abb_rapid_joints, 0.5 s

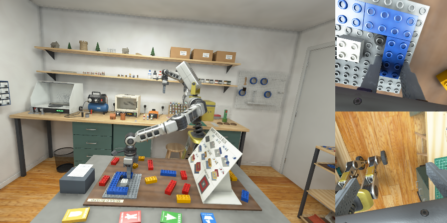R joints 9 127 20 104 -46 105 -156, 297 -358 1282, 0 0 -100, 0 -100 0, 110. L joints 71 53 -90 46 -87 71 -10, 500 506 854, 0 0 -100, -3 -100 0, 30. Torso joints 467. Base. Camera 372 1304 1379, -8 -98 -18, -100 7 7
T_ROB_R: MoveAbsJ [9.0,126.6,19.7,104.4,-45.9,104.7,-155.9], vmax, fine, tool0;
T_ROB_R: g_MoveTo 110.0;
T_ROB_L: MoveAbsJ [70.6,53.5,-90.0,46.1,-87.4,70.6,-9.6], vmax, fine, tool0;
T_ROB_L: g_MoveTo 30.4;
Set_torso [466.9];
Set_base [0.0,0.0,0.0];

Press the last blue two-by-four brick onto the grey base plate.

T_ROB_R: MoveAbsJ [9.0,126.6,19.7,104.5,-45.9,104.7,-155.9], vmax, fine, tool0;
T_ROB_L: MoveAbsJ [71.2,53.7,-90.0,46.5,-87.4,71.6,-9.5], vmax, fine, tool0;
T_ROB_L: g_MoveTo 45.4;
Set_base [-0.1,0.0,0.0];
